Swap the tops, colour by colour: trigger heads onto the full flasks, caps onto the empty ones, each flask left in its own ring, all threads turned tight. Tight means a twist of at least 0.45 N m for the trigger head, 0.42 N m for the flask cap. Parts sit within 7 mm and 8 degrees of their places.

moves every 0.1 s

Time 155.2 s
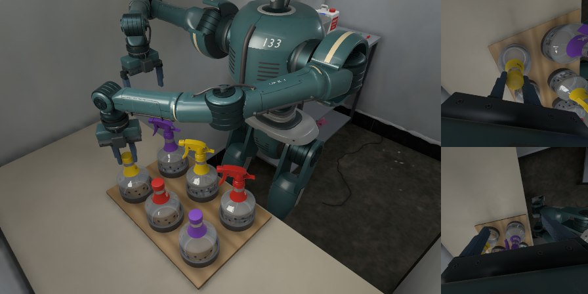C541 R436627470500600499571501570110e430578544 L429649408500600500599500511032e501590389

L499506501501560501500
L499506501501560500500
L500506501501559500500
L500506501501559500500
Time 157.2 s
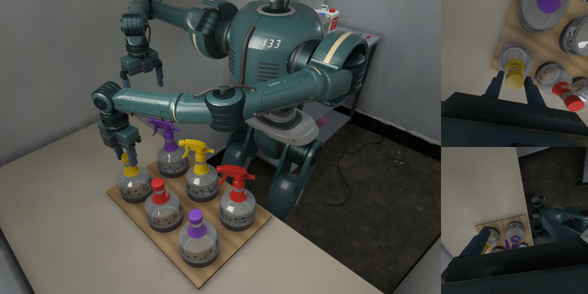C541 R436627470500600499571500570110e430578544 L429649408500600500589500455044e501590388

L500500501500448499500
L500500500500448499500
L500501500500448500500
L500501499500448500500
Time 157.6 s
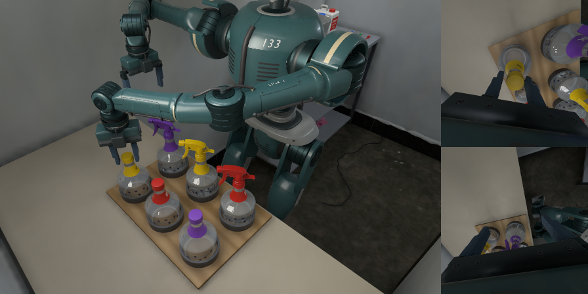C541 R436627470500600499571500570110e430578544 L429649408500600500595500530044e501590388

L500500500500448500500
L500500501499448500500
L500500500499450500500
L500500500500459500500
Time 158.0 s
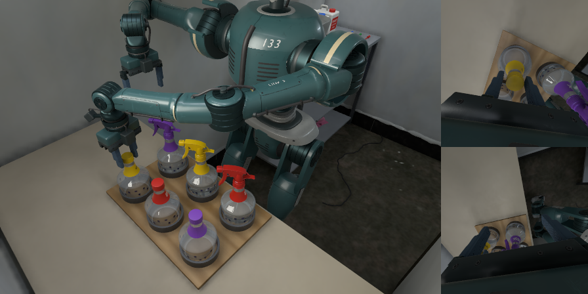C541 R436627470500600499571500570110e430578544 L429649408500600500550500587044e501590388

L500500499500471500460
L500500500500484500460
L500500500500495500460
hold
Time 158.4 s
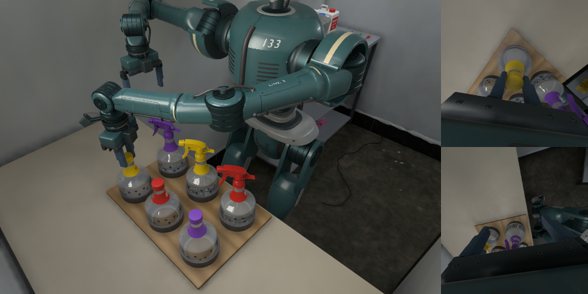C541 R436627470500600499571500570110e430578544 L429649408500600500532500595033e501590388

hold
L500502500500508500500
L500504500500518500500
L500505500500534500500
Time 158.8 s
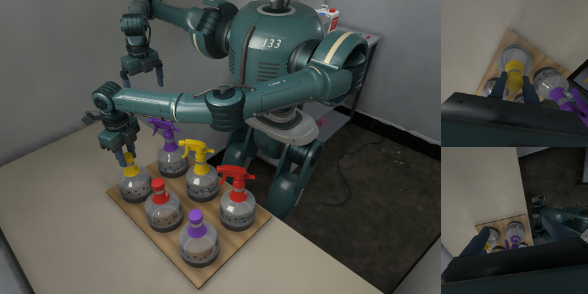C541 R436627470500600499571501570110e430578544 L429650408500600500549500587032e501590388

L500506499500547500500
L499508499501554500500
L500511499501555500500
L500514499500556500500
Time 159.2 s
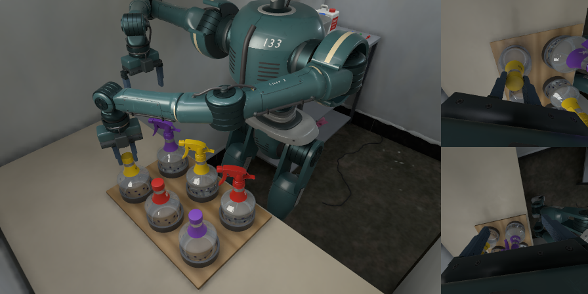C541 R436627470500600499571501570110e430578544 L429650408499600500596501528032e501590388

R499501499 L500516499500556500500
L500518499500555499500
L500519499500554499500
L500519499500550499500
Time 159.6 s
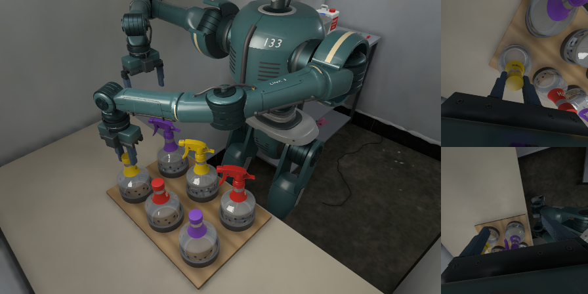C541 R437627470500600499571501570110e430578544 L429650408499600500587501450032e501590388

L500519498500544499500
L500519498500537499500
L500519498500532499500
L500519498500529499500
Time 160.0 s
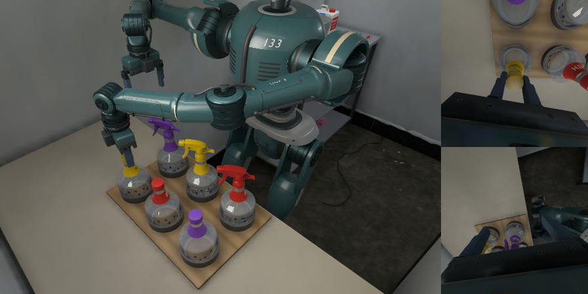C541 R437627470500600499571501570110e430578544 L429650408499600500551501414032e501590388

L500519499500527499500
L500519499499522499500
L500518499500516499500
R498501499 L498501499500499500500
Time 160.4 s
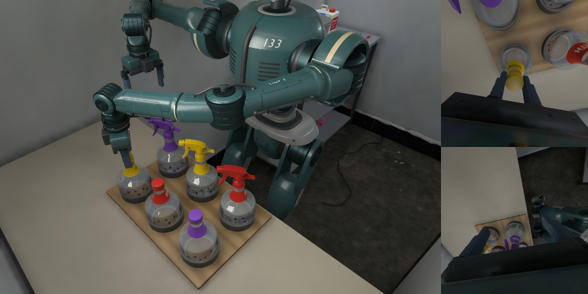C541 R437627470500600499571501570110e430578544 L429651408499600500529500404032e500590389

hold
hold
hold
hold
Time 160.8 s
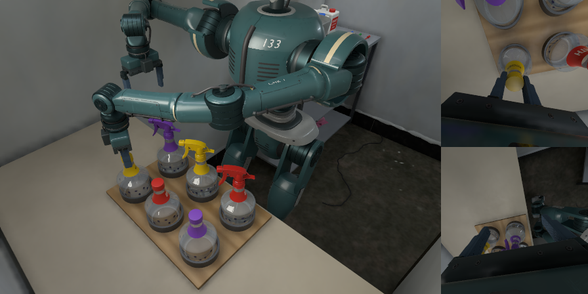C541 R436627469500600499571500570110e430578544 L428650408500600500534500406032e500590389

R498486487 L501501499500500500518
R497472474 L501499498
R497468470 L500488499
R498473475 L500474500
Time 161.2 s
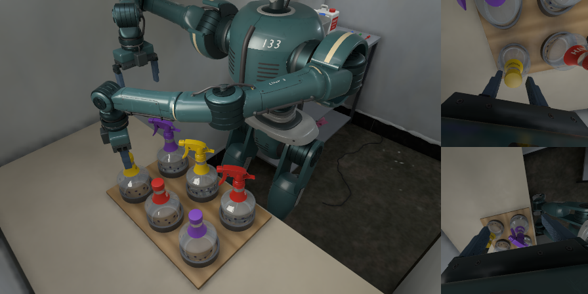C541 R435616460500600500571500570110e426569535 L429647408500600500534500406050e501589388

R499484486 L503460500499500499500
L509453496499500499540
L524455489500500500540
L539463481500500500540
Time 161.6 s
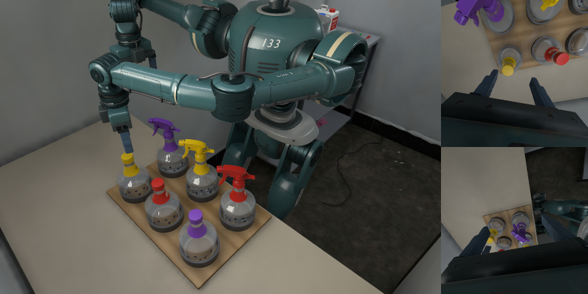C541 R434614458500600500571500570110e424565532 L436628405500600499534500406072e504579381

L550475476501500500540
L556485474501500499533
L558491474
L558494473
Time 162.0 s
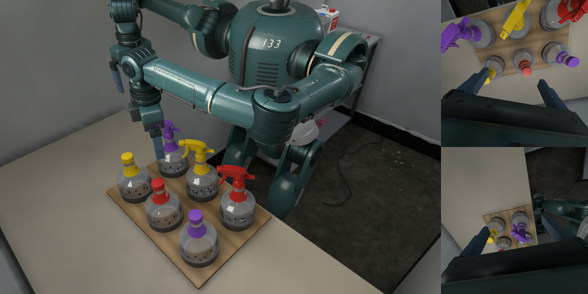C541 R435614457500600500571500570110e425565532 L459621394499600500534500406108e521575359

L559495473
L559495473
L558495473
L558495474
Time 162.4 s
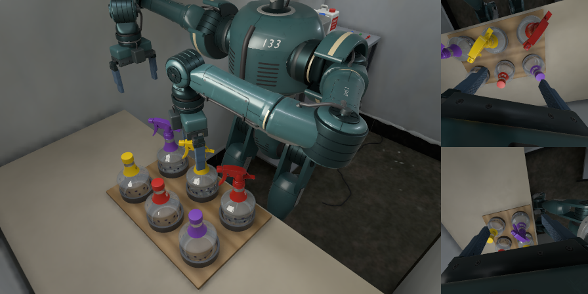C541 R435614457500600500571500570110e425565532 L485619382499600500534500406110e544575345

L558495473
L558495473
L558495473
L557495474
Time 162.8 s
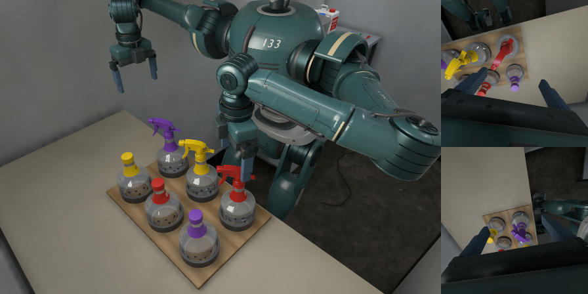C541 R435614457500600500571500570110e425565532 L509616371499600500534500406110e571577339

L554495476
L548496478e557501510
L537497483
L526498488
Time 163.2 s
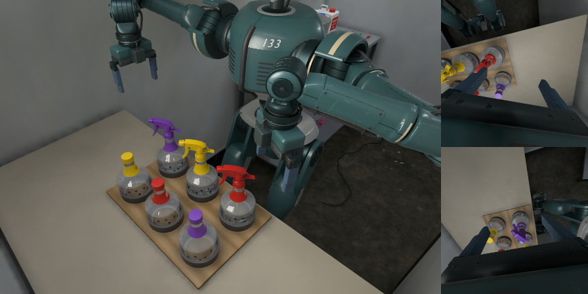C541 R435614457500600500571500570110e425565532 L528614363500600500534500406110e596578342

L513499493
hold
L500500500
L500500500
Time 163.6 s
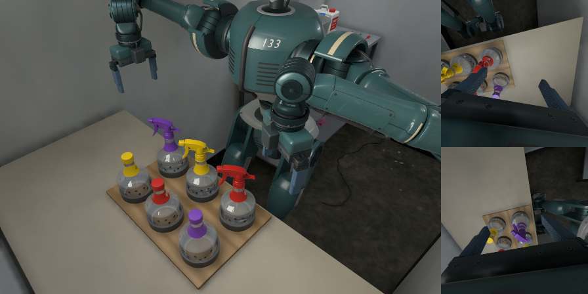C541 R435614457500600500571500570110e425565532 L530614362500600500534500406110e600578344

hold
hold
hold
hold
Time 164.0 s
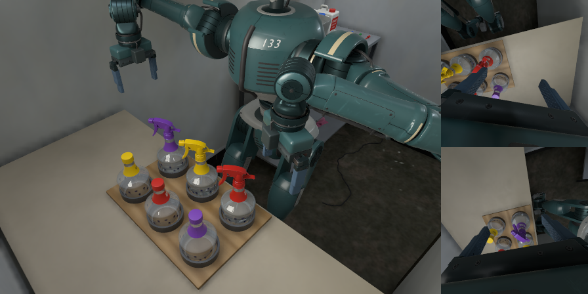C541 R435614457500600500571500570110e425565532 L530614362500600500534500406110e600578344

hold
hold
hold
hold
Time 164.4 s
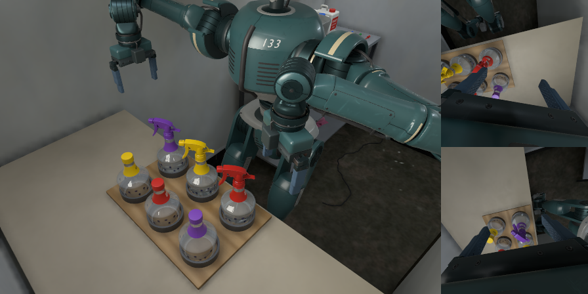C541 R435614457500600500571500570110e425565532 L530614362500600500534500406110e600578344

hold
hold
hold
hold
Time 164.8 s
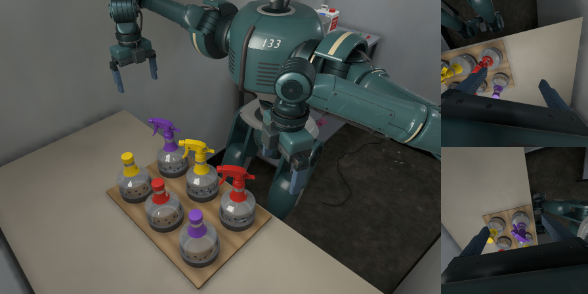C541 R435614457500600500571500570110e425565532 L530614362500600500534500406110e600578344

done
